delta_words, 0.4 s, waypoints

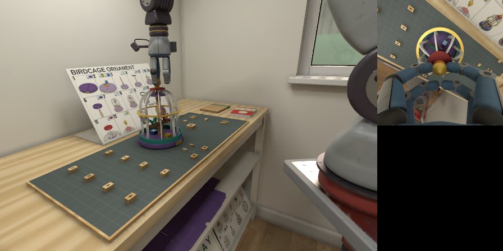R -90 96 700, 0 100 -1, -3 1 100, 21, tips 18 -19 131, 18 18 131, -18 10 127, -18 -9 127. Base. Camera 1105, -1 33 95, 100 2 0

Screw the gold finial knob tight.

R left 6 near 14 cw 56 close 14t500504499i500494498m500502501r500499502 B500500500
